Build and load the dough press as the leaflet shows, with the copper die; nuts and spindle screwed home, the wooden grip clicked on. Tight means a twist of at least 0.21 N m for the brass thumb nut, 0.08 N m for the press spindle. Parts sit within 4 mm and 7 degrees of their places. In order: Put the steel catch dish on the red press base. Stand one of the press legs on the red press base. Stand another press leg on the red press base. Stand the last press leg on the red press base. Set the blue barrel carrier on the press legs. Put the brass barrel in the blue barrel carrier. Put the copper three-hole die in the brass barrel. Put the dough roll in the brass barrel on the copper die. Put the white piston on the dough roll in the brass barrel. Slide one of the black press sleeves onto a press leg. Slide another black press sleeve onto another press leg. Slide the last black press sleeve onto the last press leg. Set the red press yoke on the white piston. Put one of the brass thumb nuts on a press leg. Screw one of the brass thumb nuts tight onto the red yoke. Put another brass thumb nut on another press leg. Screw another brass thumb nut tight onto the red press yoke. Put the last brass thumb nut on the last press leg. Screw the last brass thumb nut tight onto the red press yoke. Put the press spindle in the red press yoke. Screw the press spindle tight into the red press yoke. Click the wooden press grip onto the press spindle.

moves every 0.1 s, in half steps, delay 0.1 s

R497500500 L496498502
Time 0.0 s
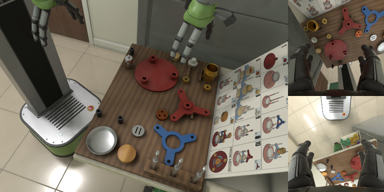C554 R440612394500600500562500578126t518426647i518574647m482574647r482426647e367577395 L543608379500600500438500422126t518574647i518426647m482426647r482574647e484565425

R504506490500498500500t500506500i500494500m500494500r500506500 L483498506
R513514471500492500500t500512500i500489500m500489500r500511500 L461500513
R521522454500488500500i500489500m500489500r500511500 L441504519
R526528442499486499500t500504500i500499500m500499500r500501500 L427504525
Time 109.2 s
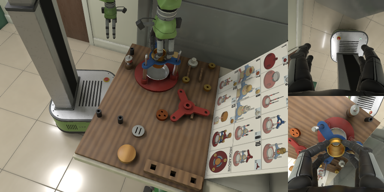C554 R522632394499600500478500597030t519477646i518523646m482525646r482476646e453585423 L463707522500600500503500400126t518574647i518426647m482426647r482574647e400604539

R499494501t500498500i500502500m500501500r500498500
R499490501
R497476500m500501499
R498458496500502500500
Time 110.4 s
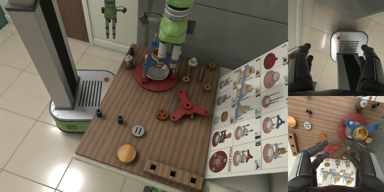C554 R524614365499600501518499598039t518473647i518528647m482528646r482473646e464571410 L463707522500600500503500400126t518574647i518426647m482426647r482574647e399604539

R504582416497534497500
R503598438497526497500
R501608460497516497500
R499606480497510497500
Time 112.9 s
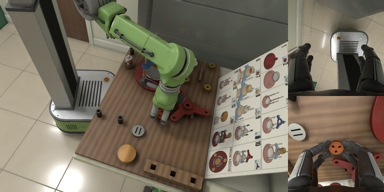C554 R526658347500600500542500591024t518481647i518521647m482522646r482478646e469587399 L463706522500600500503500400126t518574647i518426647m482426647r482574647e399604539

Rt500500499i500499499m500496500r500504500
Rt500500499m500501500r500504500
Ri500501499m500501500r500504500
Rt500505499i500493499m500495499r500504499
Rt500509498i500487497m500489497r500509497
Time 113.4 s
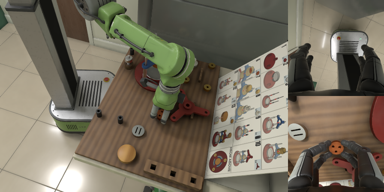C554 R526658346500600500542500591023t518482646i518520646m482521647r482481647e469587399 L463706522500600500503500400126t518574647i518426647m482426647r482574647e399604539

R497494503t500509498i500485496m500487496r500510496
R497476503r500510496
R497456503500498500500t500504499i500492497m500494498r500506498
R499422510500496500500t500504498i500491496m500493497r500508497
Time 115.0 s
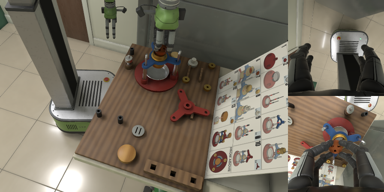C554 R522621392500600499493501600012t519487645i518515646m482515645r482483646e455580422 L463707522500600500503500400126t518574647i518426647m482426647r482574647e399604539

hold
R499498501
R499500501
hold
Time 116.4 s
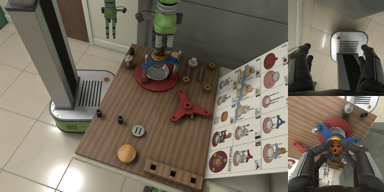C554 R522627395500600500491500600012t519487645i518515646m482515645r482482646e453584423 L463707522500600500503500400126t518574647i518426647m482426647r482574647e399604539

Rt499495500i500502499m500503500r500500499
Rt499489501i500510500m500509501r500493500
Rt499488502i500511501m500511502r500492501
Rt500492501
Ri500504501m500504501r500497501
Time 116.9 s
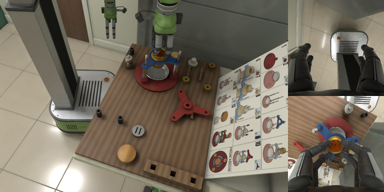C554 R522627395500600500491500600028t518477646i518521646m482521646r482478646e453584423 L463707522500600500503500400126t518574647i518426647m482426647r482574647e399604539

R499496501
R499492501
Rt500501500
hold
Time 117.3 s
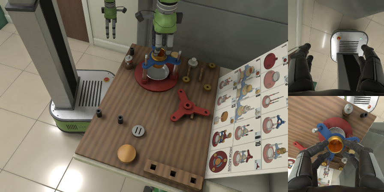C554 R522627395500600500491500600035t519474646i518525647m482525647r482475647e453584423 L463707522500600500503500400126t518574647i518426647m482426647r482574647e399604539

hold
R500474500t500498500i500502500m500502500r500498500
R504450507500496500500
R519440526500484500500
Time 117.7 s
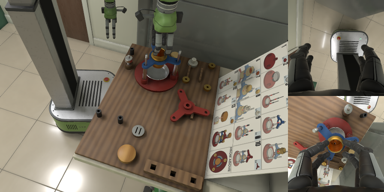C554 R522625395500600500491500600034t519475646i518525647m482525647r482475647e454583423 L463707522500600500503500400126t518574647i518426647m482426647r482574647e399604539

R536450550500472500500
R555478570500460500500
R565514583500452500500
R564558581500452500500e539518517
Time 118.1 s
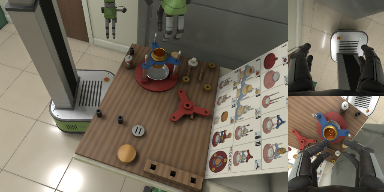C554 R529616403500600500473500596038t519473646i518527647m482527647r482473647e459576424 L463706522500600500503500400126t518574647i518426647m482426647r482574647e399604539

R555590570500458500500
R539612550501470499500
R524614530501480496500
R508596515501490496500
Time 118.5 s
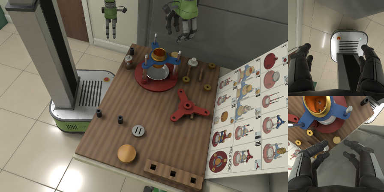C554 R542635418498600499445499583038t519473646i518527647m482527647r482473647e467585428 L464706522500600500503500400126t518574647i518426647m482426647r482574647e399605539

R500566506
R499534501
hold
hold
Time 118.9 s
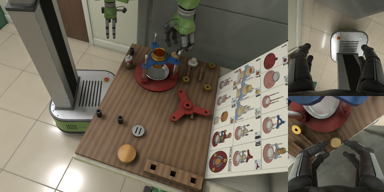C554 R543647420499600500442500582038t519473646i518527647m482527647r482473647e467588428 L463706522500600500503500400126t518574647i518426647m482426647r482574647e399605539

hold
hold
hold
R497500497
hold
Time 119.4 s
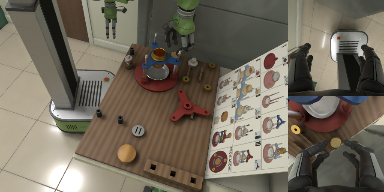C554 R543647420500600500442500582038t519473646i518527647m482527647r482473647e466589428 L463707522500600500503500400126t518574647i518426647m482426647r482574647e399605539

hold
hold
R499522501
R499544501
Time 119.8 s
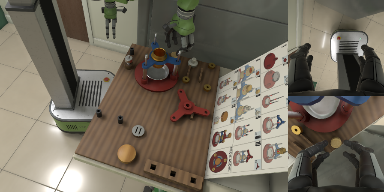C554 R543647419500600500442500582038t519473646i518527647m482527647r482473647e466589428 L463707522500600500503500400126t518574647i518426647m482426647r482574647e399605539

R497550500
R499538499
R497522500
hold
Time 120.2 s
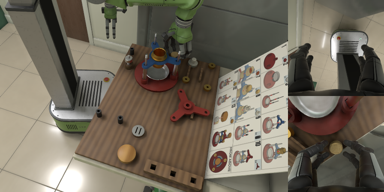C554 R543657419499600500442500582038t519473646i518527647m482527647r482473647e466592428 L463707522500600500503500400126t518574647i518426647m482426647r482574647e399605539

hold
hold
hold
hold
Rt500505500i500495500m500495500r500505500
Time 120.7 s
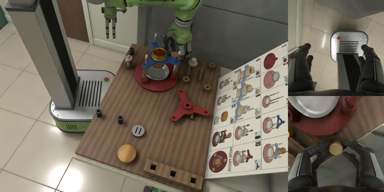C554 R543657419500600500442500582038t519473646i518527647m482527647r482473647e466592428 L463707522500600500503500400126t518574647i518426647m482426647r482574647e399605539

hold
Ri500495500m500495500r500505500
Rt500505500i500495500m500494500r500505500
Ri500495500m500495500r500505500
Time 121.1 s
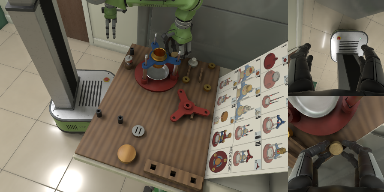C554 R543657419500600500442500582029t519478646i518522647m482522647r482478647e466592428 L463707522500600500503500400126t518574647i518426647m482426647r482574647e399605539

Rt500504500i500495500m500494500r500505500
Rt500504500i500495500m500494500r500505500
Rt500505500i500495500m500499500r500506500
Rt500501500i500498499m500497499r500503499
Rt500504498i500493497m500492497r500507497
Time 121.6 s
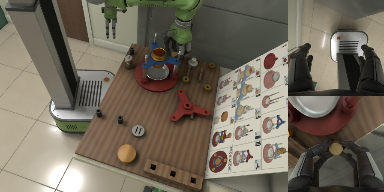C554 R543657419500600500442500582019t519483647i518518647m482518647r482482647e466592428 L463707522500600500503500400126t518574647i518426647m482426647r482574647e399605539

Rt500505498i500490496m500488496r500509496
Rt500504498i500493497m500491497r500507497
R500484500i500494498m500494498
R499460499
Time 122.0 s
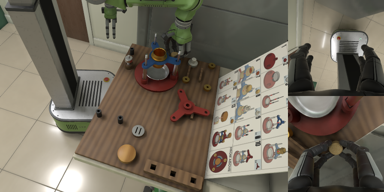C554 R543657419500600500442500582017t519483646i518516646m482515646r482484646e466592428 L463707522500600500503500400126t518574647i518426647m482426647r482574647e399605539

R499426499
R494396497
R490374490500502500500t500505498i500493498m500494498r500506498
R479372478501508501500t500506498i500492497m500493497r500507498
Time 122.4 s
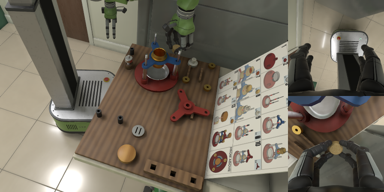C554 R543644419501600500442501582017t519483646i518516646m482515646r482485646e466588428 L463707522500600500503500400126t518574647i518426647m482426647r482574647e399605539

R466388460500512503500i500491497m500493497
R450412440500518503500m500494498
R436450422500522503500
R427488411500526503500
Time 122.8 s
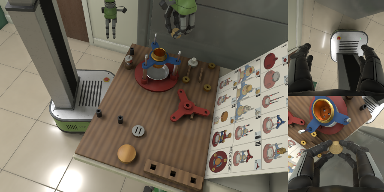C554 R536621412501600500449501586015t519484646i518515646m482513645r482486645e463579426 L463707522500600500503500400126t518574647i518426647m482426647r482574647e399605539

R432516418500524503500
R450526440499518501500e469508493
R470522464499512501500t499507498i500491497
R488510486t499506498i500492497m500496499r500504499
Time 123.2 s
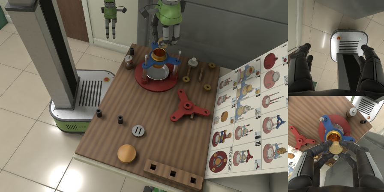C554 R523622396500600500463500593015t519484646i518515646m482512645r482487645e454579423 L463706522500600500503500400126t518574647i518426647m482426647r482574647e399605539

Rt499504499i500494499m500498500r500502500
Ri500494498
R497498500
R497504500
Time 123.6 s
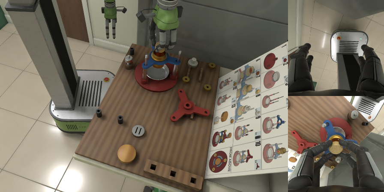C554 R522623394500600500466500594015t519484646i518515646m482513646r482486646e453580423 L463707522500600500503500400126t518574647i518426647m482426647r482574647e399604539

R500516500
R501522501
R501522501
R499516501
